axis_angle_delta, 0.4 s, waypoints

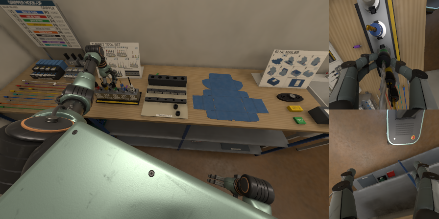R 226 -258 47, 1 0 -100, 1 100 0, 126, tips 0 -75 146, 12 74 147, -12 74 147. L 506 629 169, 0 0 -100, -100 -7 0, 26, tips 0 22 145, 12 -21 146, -12 -22 146. Base. Head 24 57. Camera 116 30 737, 50 23 -84, 41 -91 0

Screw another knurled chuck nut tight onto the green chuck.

right position: 0.0 0.0 0.0; rotation: -0.37 0.90 0.25 0.6; thumb: 0.0 0.0 0.0; index: 0.0 0.0 0.0; middle: 0.0 0.0 0.0
left position: 0.2 0.1 0.0; rotation: 0.00 0.00 -1.00 52.8; gripper: 1.3; thumb: 0.0 -2.5 -1.1; index: 0.0 1.8 -0.7; middle: 0.0 1.9 -0.7
base: 0.0 0.0 0.0
head: -0.1 0.0
